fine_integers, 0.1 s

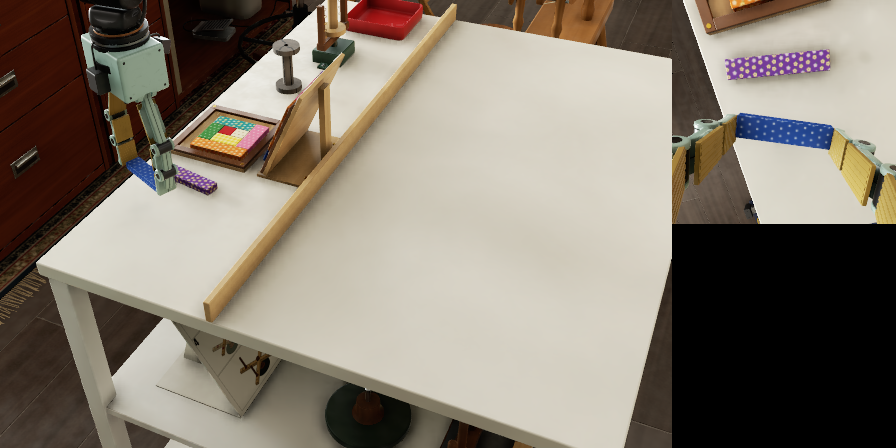R 824 -27 877, -1 0 -100, -49 -87 1, 110. Base. Camera -192 -751 1716, 73 27 -63, 33 -94 -2
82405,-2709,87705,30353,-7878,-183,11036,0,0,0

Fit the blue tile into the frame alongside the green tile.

85715,-2404,87805,29643,-10380,-68,10487,1,-12,0
